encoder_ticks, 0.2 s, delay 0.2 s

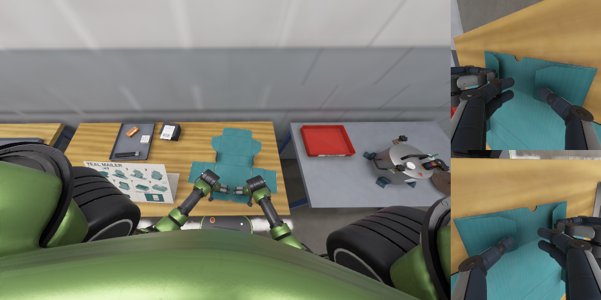R joints -27 -19 98 -6 -82 -62, 297 -50 42, 0 54 -84, 0 84 54, 37, tips 0 -28 145, 12 27 147, -12 27 147. L joints -28 -19 98 -6 -82 -62, 298 46 42, 0 -54 -84, 0 84 -54, 38, tips 0 28 145, 12 -27 147, -12 -27 147. Torso joints 797. Base. Camera 96 8 983, 46 6 -89, 12 -99 0
1745,1832,3160,1975,1114,1341,37,0,-28,145,12,27,147,-12,27,147,1735,1836,3157,1975,1111,1348,38,0,28,145,12,-27,147,-12,-27,147,797,0,0,2048

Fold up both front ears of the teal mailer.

1742,1836,3149,1978,1123,1345,38,0,-27,145,12,27,147,-12,27,147,1731,1840,3146,1978,1120,1353,38,0,28,145,12,-27,147,-12,-27,147,797,0,0,2048
